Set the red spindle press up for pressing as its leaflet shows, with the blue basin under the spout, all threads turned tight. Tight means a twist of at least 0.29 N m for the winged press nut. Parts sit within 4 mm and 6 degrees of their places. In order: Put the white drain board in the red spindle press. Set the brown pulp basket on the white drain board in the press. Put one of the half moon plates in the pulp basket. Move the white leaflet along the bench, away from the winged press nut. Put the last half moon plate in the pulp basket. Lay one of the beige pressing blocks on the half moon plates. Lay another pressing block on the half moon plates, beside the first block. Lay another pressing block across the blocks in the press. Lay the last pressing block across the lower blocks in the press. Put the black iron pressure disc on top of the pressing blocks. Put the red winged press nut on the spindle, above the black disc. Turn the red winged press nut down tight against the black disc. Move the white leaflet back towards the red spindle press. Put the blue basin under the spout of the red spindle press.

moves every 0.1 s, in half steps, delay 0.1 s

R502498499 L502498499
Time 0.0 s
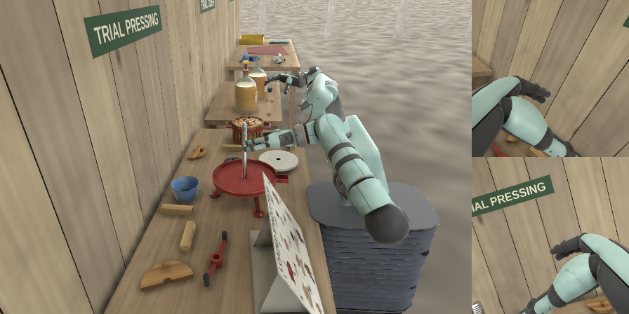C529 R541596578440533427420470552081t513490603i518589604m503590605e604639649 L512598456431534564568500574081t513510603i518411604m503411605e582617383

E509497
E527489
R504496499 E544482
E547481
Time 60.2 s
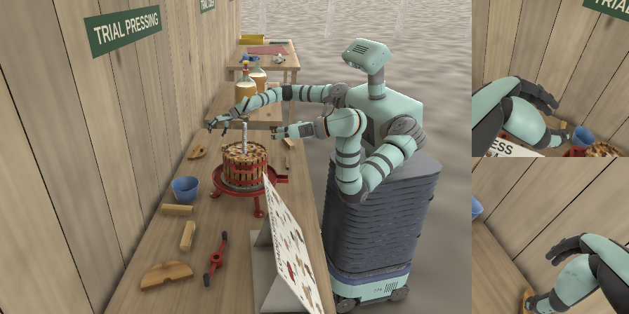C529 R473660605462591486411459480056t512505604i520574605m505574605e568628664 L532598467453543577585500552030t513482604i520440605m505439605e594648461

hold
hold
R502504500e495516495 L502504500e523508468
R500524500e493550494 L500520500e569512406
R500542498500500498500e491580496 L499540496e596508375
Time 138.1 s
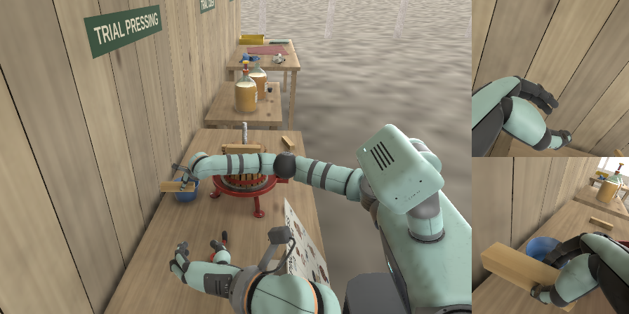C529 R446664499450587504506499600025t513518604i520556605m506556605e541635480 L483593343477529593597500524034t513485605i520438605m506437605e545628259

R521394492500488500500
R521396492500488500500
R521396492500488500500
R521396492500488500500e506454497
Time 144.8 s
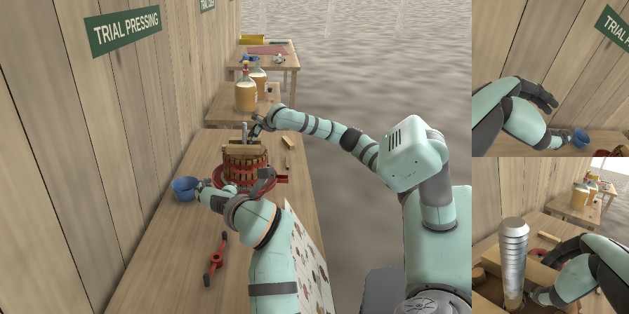C529 R512637536446584504506499600031t514515604i521559606m506558605e606625509 L489592388507529595600500492034t513485605i520438605m506437605e521628288

R516464497t499485500i499517500m500518500 L508504435
R519446494t499490500e501474497 L511500412e551516442
R513432485502500499500 L514498399498500501500e544538452
R501426478 L513502393e532558468
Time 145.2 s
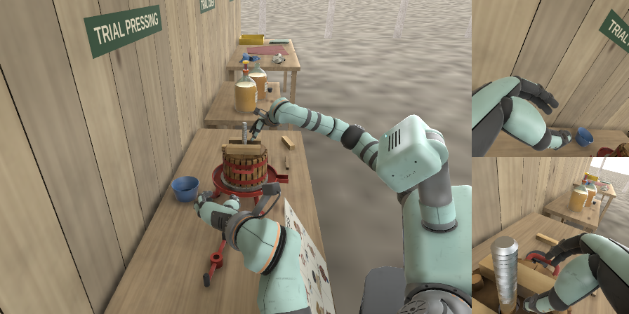C529 R515630535446584504506499600061t513502605i520576606m506576606e607622509 L490593375507529596600500492034t513485605i520438605m506437605e530629278

R482428469500502500500 L511502392e525562478
R467430460 L511502392497500499500e523556483
R458430455499502498500 L512502391e521548488
R456430452 L514500390
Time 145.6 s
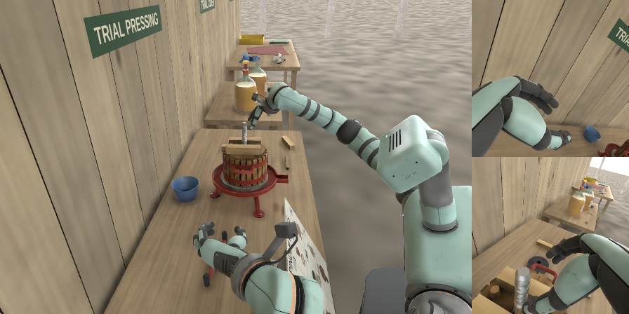C529 R511615529447585504507499600065t512500605i520577606m506578606e599615505 L492594351507530595600500493034t513485605i520438605m506437605e537642272

R455434450502502499500 L514500390
R455440450502502499500 L514500390
R459454453 L513502398497500499500
R464470459 L513502407e516508491
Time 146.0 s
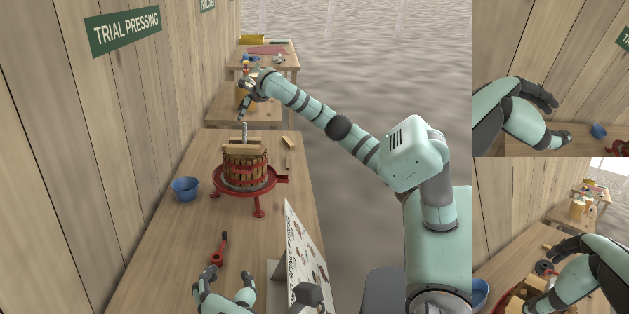C529 R501601518449586505508499600065t512500605i520577606m506578606e584605492 L495594327507530595600500493034t513485605i520438605m506437605e543649268

R475484474500502500500 L510498430498500501500
R488494488 L506498455
R498498496 L505496478
hold
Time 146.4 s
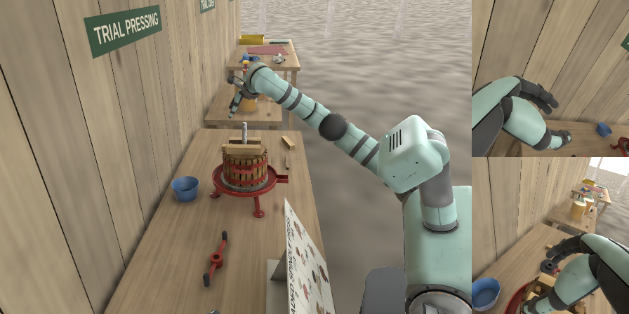C529 R494597512449586505509499600065t512500605i520577606m506578606e577601483 L496595311507531595600500493034t513485605i520438605m506437605e546650266

hold
hold
L503498501
hold
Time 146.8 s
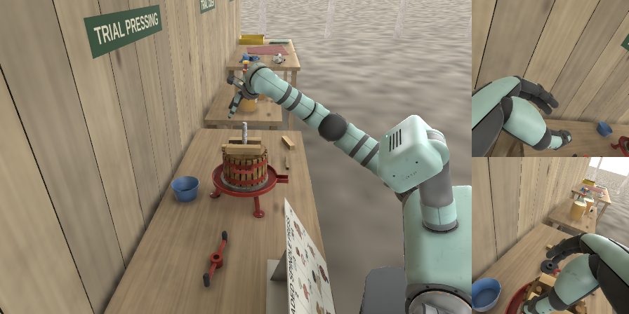C529 R494597512449586505509499600065t512500605i520577606m506578606e577601483 L497595310507531595600500493034t513485605i520438605m506437605e546650266

hold
R507500501
hold
R505498502
hold
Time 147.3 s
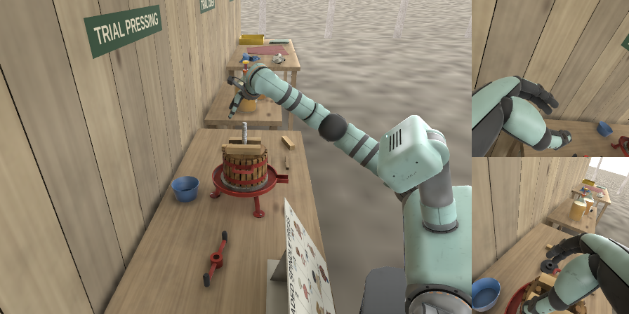C529 R494597512449586505509499600065t512500605i520577606m506578606e578601483 L497595310507531595600500493034t513485605i520438605m506437605e546650266

hold
B500498500
B502493500
B504486500
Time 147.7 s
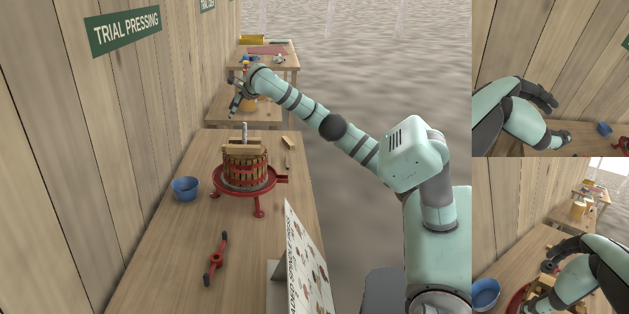C529 R494597512449586505509499600065t512500605i520577606m506578606e578601483 L497595310507531595600500493034t513485605i520438605m506437605e546650266

B506479500
B508472500
B510465500
B511458500
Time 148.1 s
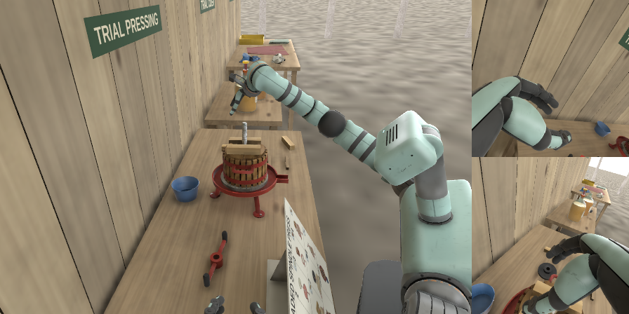C529 R496597521449586505509499600065t512500605i520577606m506578606e579601493 L498595320507531595600500493034t513485605i520438605m506437605e548650275

B512452500
B514448500
B516443500
B517440500
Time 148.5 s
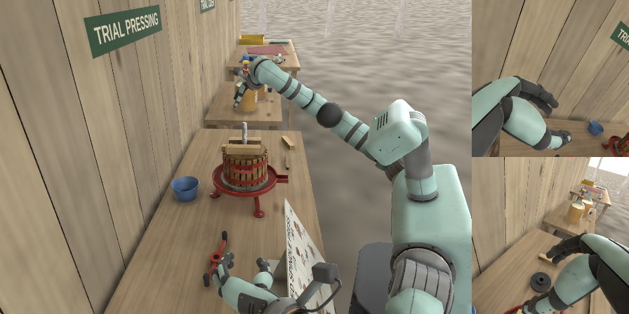C529 R499597542449586505509499600065t512500605i520577606m506578606e583601513 L502595341507531595600500493034t513485605i520438605m506437605e551650296

B517436500
B518434500
B518433500
B518432500
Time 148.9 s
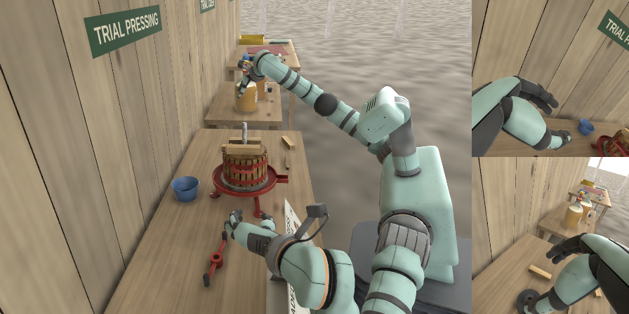C529 R503597571449586505509499600065t512500605i520577606m506578606e587601542 L506595369507531595600500493034t513485605i520438605m506437605e556650325

B518432500
B519433500
B518435500
B517438500
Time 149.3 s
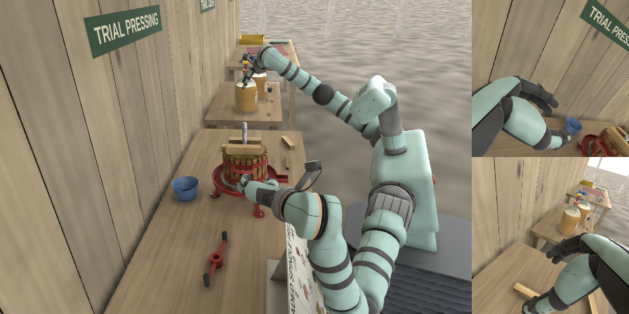C529 R508597601449586505509499600065t512500605i520577606m506578606e592601572 L511595400507531595600500493034t513485605i520438605m506437605e560650355

B516441500
B515445500
B514450500
B512455500
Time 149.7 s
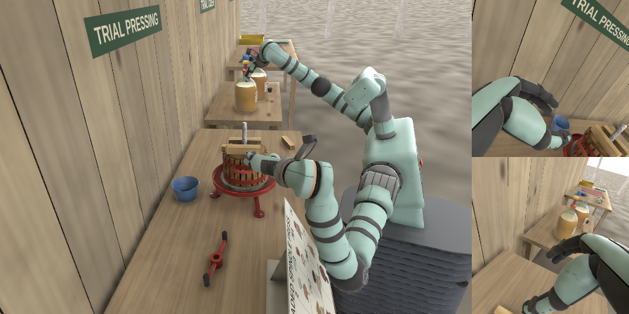C529 R512597628449586505509499600065t512500605i520577606m506578606e596601599 L515595427507531595600500493034t513485605i520438605m506437605e565650382

B510461500
B509468500
B507475500
B505482500
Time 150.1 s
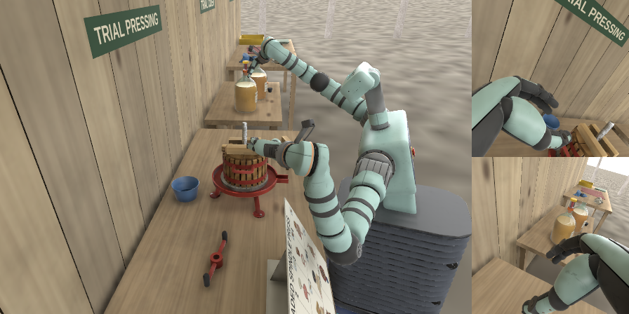C529 R516597647449586505509499600065t512500605i520577606m506578606e599601617 L518595446506531595600500493034t513485605i520438605m506437605e568650400

B503489500
hold
hold
R504498494 B500500500
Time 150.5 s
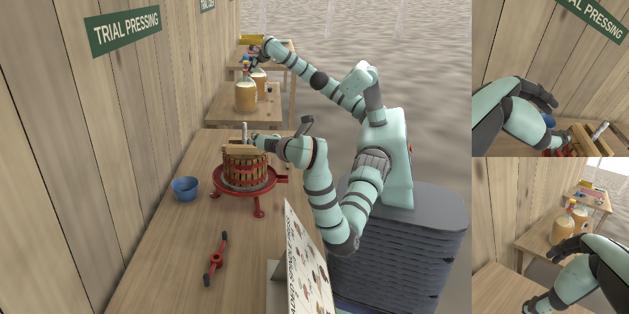C529 R516597652449586505509499600065t512500605i520577606m506578606e600601623 L519595451507531595600500493034t513485605i520438605m506437605e568650406

R502512495
R501530497
R498552495
R495570485
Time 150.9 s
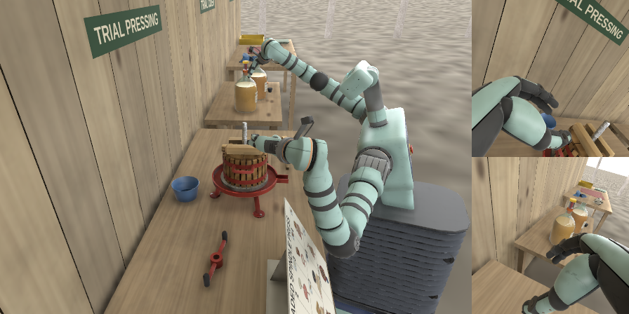C529 R516601651449586506509499600065t512500605i520577606m506578606e600604625 L519595450507531595600500493034t513485605i520438605m506437605e568650406

R494584481
R493590479
R491592480499500498500
R491592480
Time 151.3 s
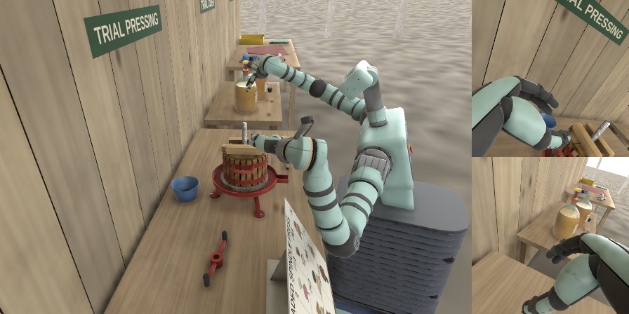C529 R514619647449586506509499600065t512500605i520577606m506578606e601615631 L519595450507531595600500493034t513485605i520438605m506437605e568650406

R491594480497502499500
R493594479e495542502
R491592480
R491592480
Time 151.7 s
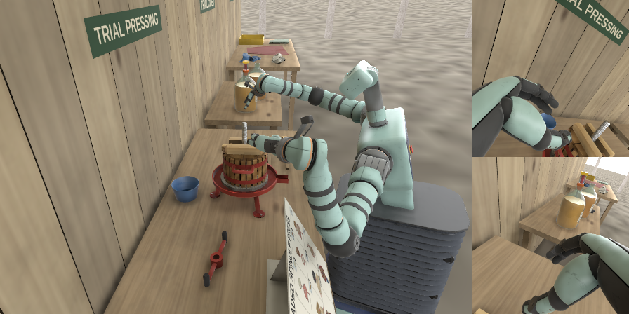C529 R511640642449586506510499599065t512500605i520577606m506578606e601625633 L519595450507531595600500493034t513485605i520438605m506437605e568650406

R491592480
R491592480499500498500
R492590482
R489588485
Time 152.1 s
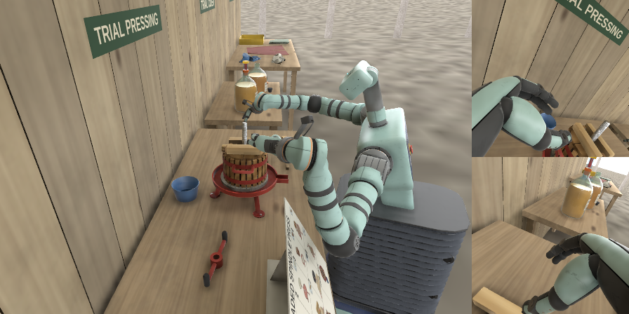C529 R508661638450586505510500599065t512500605i520577606m506578606e599635631 L519595450507531595600500493034t513485605i520438605m506437605e568650406

R487578491
R486566493e485526476
R490548498e486516480
R494528501
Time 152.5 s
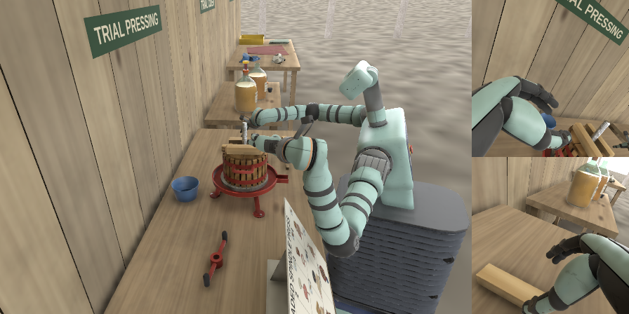C529 R505680635450587505510500599065t512500605i520577606m506578606e597643628 L519595450507531595600500493034t513485605i520438605m506437605e568650406

R498512501
hold
hold
hold
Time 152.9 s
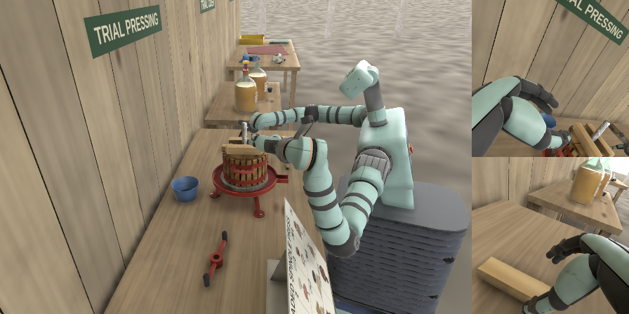C529 R503684635450587505510500599065t512500605i520577606m506578606e596645626 L519595450507531595600500493034t513485605i520438605m506437605e568650406

hold
hold
R503496501
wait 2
R498508501t500502500i500499500m499498500
R495522502t500504500i500497500m499495500
R491532504500502500500
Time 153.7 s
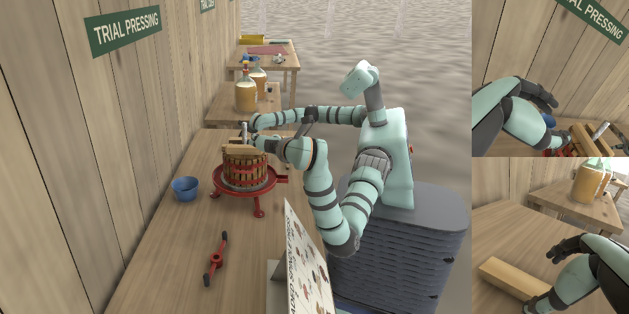C529 R502685635450587505510500599064t512501605i520577606m505577606e596645626 L519595450507531595600500493034t513485605i520438605m506437605e568650406

R489538505t500504500i500497500m500495500
R491536504t500504500i500497500m500495500
R495528502t500504500m500495500
R496520502t500504500i500497500m500495500
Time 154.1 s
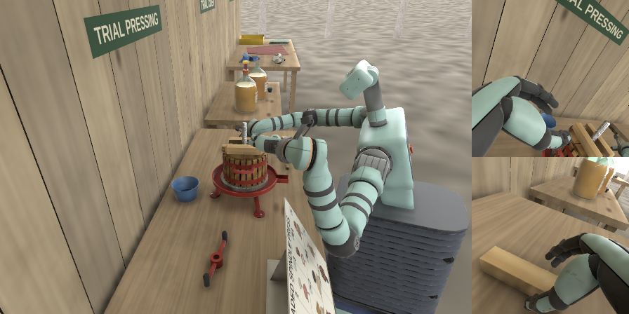C529 R500694636451587506511500599054t513506605i520573606m505571606e593649621 L519595450507531595600500493034t513485605i520438605m506437605e568650406

R498512501t500504500i500497500m500495500
R500504500t500504500m500495500
Rt500504500i500497500m500494500
Rt500504500i500497500m500494500
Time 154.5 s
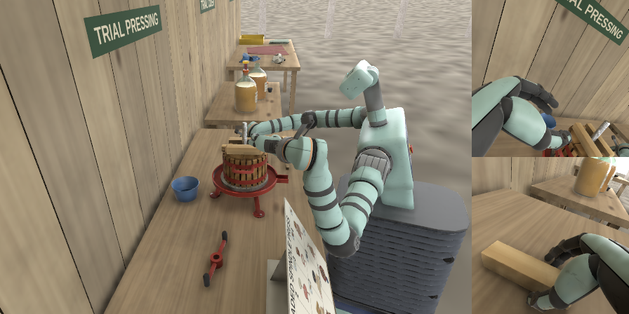C529 R499697636450587506511500599045t513510605i520570606m505565606e592650619 L519595450507531595600500493034t513485605i520438605m506437605e568650406

R504496500t500504500i500496500m500494500
Rt500504500i500496500m500494500
Rt500504500i500495500m500494500
Rt500505500i500495500m500494500
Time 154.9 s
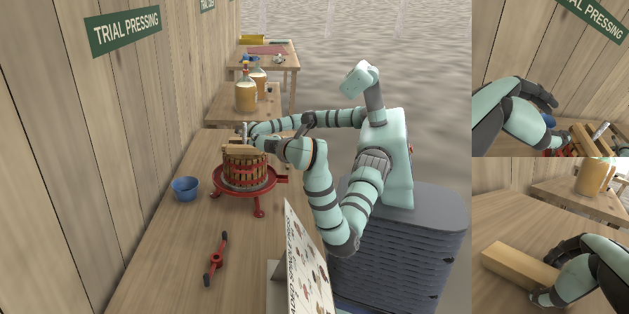C529 R499697636450587506511500599035t513514605i520566606m505558606e592650619 L519595450507531595600500493034t513485605i520438605m506437605e568650406

Rt500505500i500494500m500494500
Rt500500499i500494500m500499500
Ri500493500m500500499
Ri500493500
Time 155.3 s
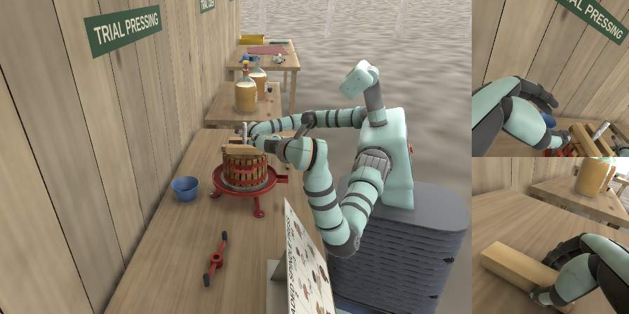C529 R499697636450587506511500599029t513515605i520559606m505555606e592650619 L519595450507531595600500493034t513485605i520438605m506437605e568650406

Rt500501500i500493499
Rt500501500i500493499
Rt500508500i500496499m500496499
Rt501516497i499494498m500493497
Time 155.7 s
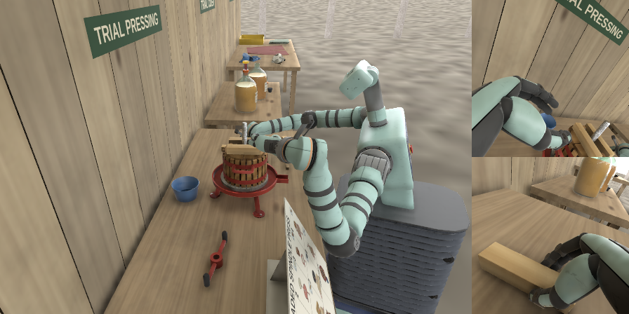C529 R499697636450587506511500599028t513514604i520553606m505555605e592650619 L519595450507531595600500493034t513485605i520438605m506437605e568650406

Rt502522495i498492497m500491496
Ri498491497
Rt502521495i499489497m500490497
hold
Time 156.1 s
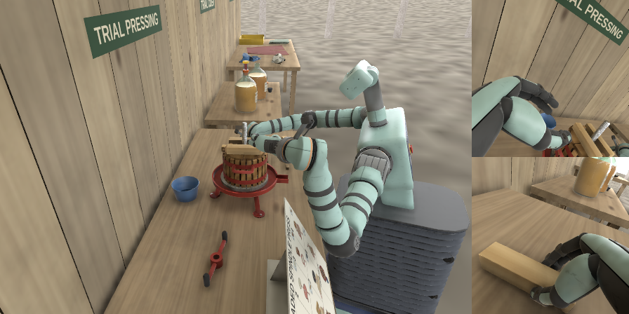C529 R499697636450587506511500599025t513517604i520554606m505554605e592650619 L519595450507531595600500493034t513485605i520438605m506437605e568650406

Rt502520495
R504490500
R504480500
R505460496500498500500
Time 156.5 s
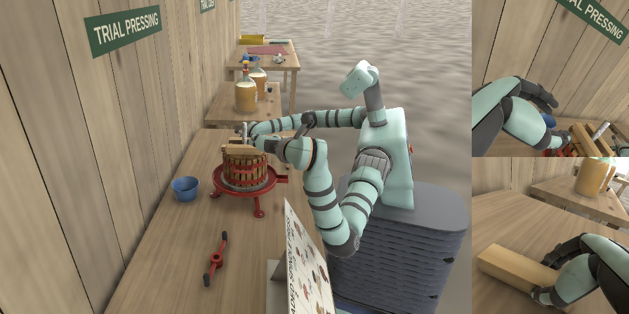C529 R499696636450587506511500599025t512516604i521553606m506554605e592650619 L519595450507531595600500493034t513485605i520438605m506437605e568650406

R508442488500494500500
R515430469498486501500e513472529
R521426453498478501500e518470536
R526426440500470500500e521474532
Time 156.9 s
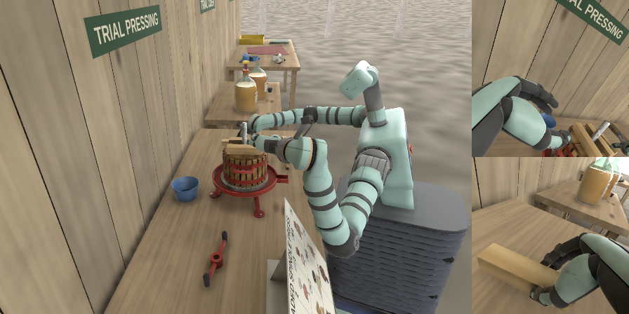C529 R500684631450587501503500600025t512516604i521553606m506554605e594645624 L519595450507531595600500493034t513485605i520438605m506437605e568650406

R527426429500464500500e521474528
R529428423500462500500e516474521
R529430423500462500500t503521495e512474517
R529430423499464498500
